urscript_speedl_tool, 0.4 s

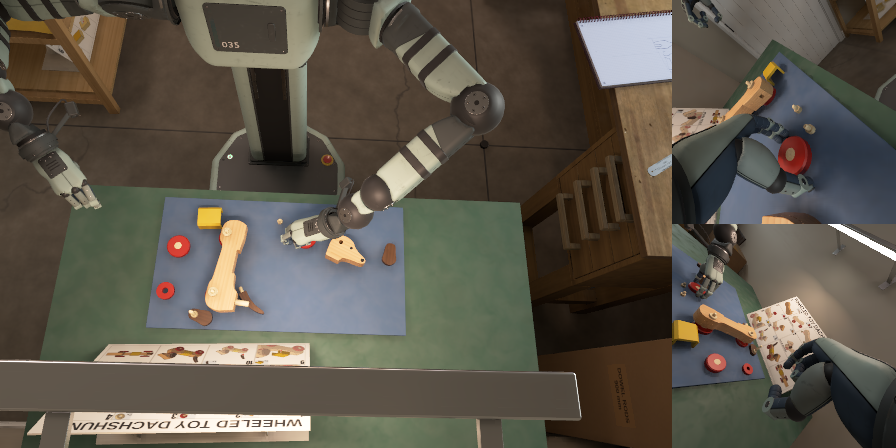R -407 878 338, 22 94 -26, 60 -34 -73, 16, tips 14 19 91, 14 59 91, 5 37 62, -8 34 55. L -4 1045 323, 1 100 0, 99 -1 13, 61, tips 13 -2 105, 20 -76 106, 5 -76 105, -8 -34 55. Base. Camera 1065, 6 95 32, 100 -6 0

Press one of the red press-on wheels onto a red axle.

speedl(in_tool([0.000, 0.000, 0.000, 0.00, 0.00, 0.00]), a=5) # right
rq_move(202) # right
set_thumb([0.000, 0.000, 0.000]) # right
set_index([0.000, 0.000, 0.000]) # right
set_middle([0.000, 0.000, 0.000]) # right
set_ring([0.000, 0.000, 0.000]) # right
speedl(in_tool([-0.001, 0.000, 0.012, 0.00, 0.00, 0.00]), a=5) # left
rq_move(60) # left
set_thumb([0.000, 0.000, 0.000]) # left
set_index([0.000, 0.000, 0.000]) # left
set_middle([0.000, 0.000, 0.000]) # left
set_ring([0.000, 0.000, 0.000]) # left
set_base([0.000, 0.000, 0.000])
